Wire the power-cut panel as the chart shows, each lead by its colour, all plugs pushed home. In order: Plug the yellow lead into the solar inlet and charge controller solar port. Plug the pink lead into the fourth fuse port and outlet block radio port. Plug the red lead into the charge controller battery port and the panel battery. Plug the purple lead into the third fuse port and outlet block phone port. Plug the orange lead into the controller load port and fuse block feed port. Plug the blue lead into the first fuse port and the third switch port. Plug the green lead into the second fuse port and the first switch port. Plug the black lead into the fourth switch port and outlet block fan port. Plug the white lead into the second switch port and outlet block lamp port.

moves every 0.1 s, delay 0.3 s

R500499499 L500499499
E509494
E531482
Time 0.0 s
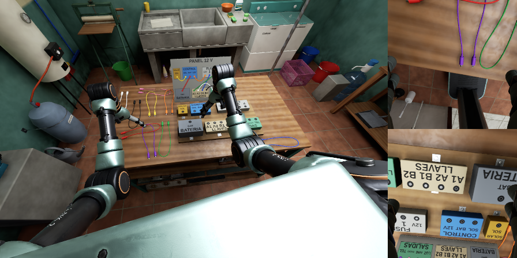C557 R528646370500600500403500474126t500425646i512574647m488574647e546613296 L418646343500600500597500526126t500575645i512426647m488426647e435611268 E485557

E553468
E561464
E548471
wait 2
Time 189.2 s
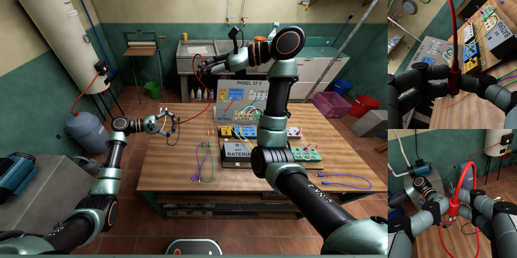C548 R505551362413540529534506594005t500489645i512510646m488513647e557595299 L478622365595516527507572431008t500514629i512490630m488489630e425621270 E500548

R495487496 L506513495490499498500
hold
hold
hold
hold
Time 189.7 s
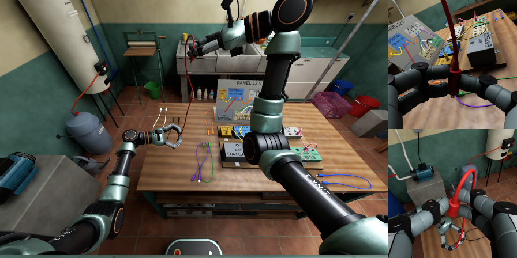C548 R499538359413541529534506594005t500489645i512510646m488513647e549584304 L484637361596517524516542410008t500514629i512490630m488489630e431624267 E500548

hold
R501499498 L501498500
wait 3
Lt500491496i500508497m500508497
Lt500501507i500496508m500496508
Lt500524518i500469519m500470519
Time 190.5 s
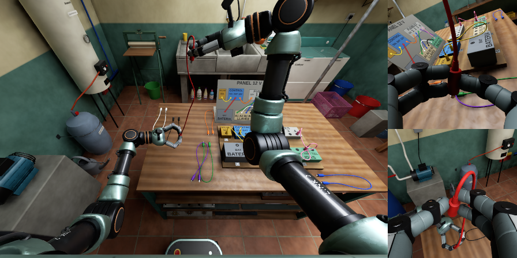C548 R499538359413541529534506594005t500489645i512510646m488513647e550584304 L484637361595517525516542411008t500514629i512490630m488489630e431624267 E500548

Lt500552517i500451519m500447517
Lt500555509i500445509m500448509
Lt500537501i500461499m500464500
Li500479495m500484497
Lt500507498i500491497m500490497
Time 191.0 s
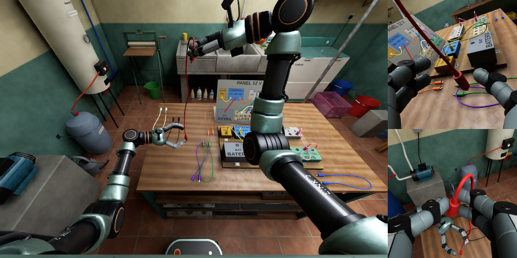C548 R499538359413541529534506594005t500489645i512510646m488513647e550584304 L484637361595517525516542411093t500556649i512447651m488446650e431624267 E500548

Lm500494498
L498499498499499499500t500497499i500504500m500502499
L490500495495498497500t500489499i500512500m500511500
L480500491491497495500t500489500m500512500
L471500488487496492500t500490499i500510499m500511499
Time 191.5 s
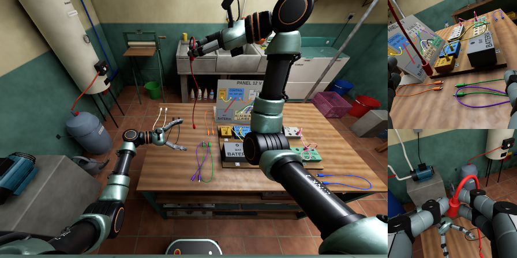C548 R499538359413541529534506594005t500489645i512510646m488513647e550584304 L484637361595516525516541410126t500573646i512427647m488428647e431624266 E500548

L465499486485496489500t500493500i500510500m500511500
L462498484484496488500t500494500i500511500m500511500
L465497484484496489500t500495500i500512500m500512500
L474496487488497492500t500494500i500511500m500512500
L483496491492498494500t500493500i500511500m500512500
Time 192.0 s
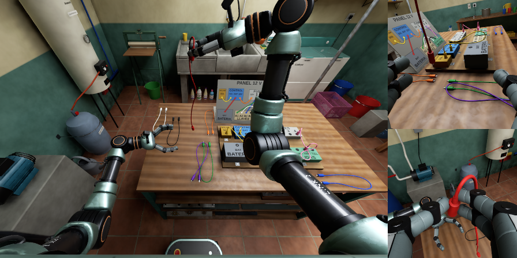C548 R499538359413541529534506594005t500489645i512510646m488513647e550584304 L470637356596509528526519405098t500559646i512443647m488444647e422625261 E500548

L492497495496500497500t500492500i500512500m500512500
L498499498499500499500t500492500i500512500m500512500
Lt500491500i500512500m500512500
Lt500491500i500512500m500512500
Lt500491500i500511500m500505500
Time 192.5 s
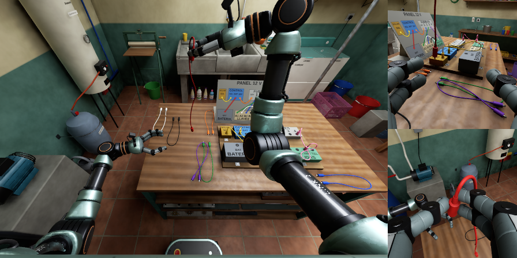C548 R499538359413541529534506594005t500489645i512510646m488513647e550584304 L459636352595504530530500405072t500549646i512460647m488461647e412624255 E500548

L501498499t500489500i500506500m500505500
L502499499t500488500i500505500m500504500
Lt500488500i500502500
Lt500497499i500504499m500504499
Lt500490497i500509498m500509498
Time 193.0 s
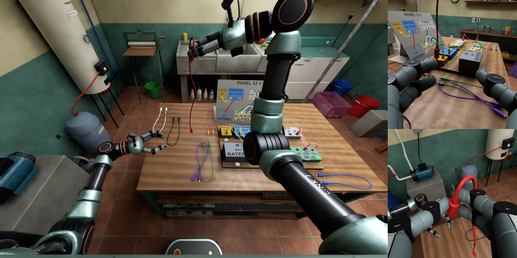C548 R499538359413541529534506594005t500489645i512510646m488513647e550584304 L460636352595504531531500405045t500536646i512474647m488473647e412624255 E500548

Lt500496499i500502499m500502499
Lt500490498i500505499m500505499
Lt500501501i500495501m500496501
Li500496501m500496501
hold
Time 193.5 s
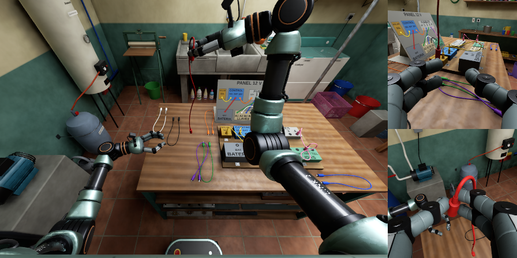C548 R499538359413541529534506594005t500489645i512510646m488513647e550584304 L460636352595504531531500405026t500524644i512480646m488480645e413624255 E500548

Lt500502501
hold
hold
hold
hold
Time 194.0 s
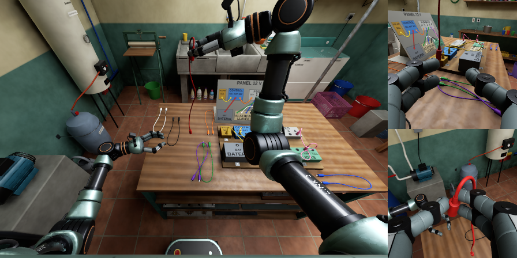C548 R499538359413541529534506594005t500489645i512510646m488513647e550584304 L460636352595504531531500405031t500525645i512477646m488477646e413624255 E500548

hold
hold
hold
hold
hold
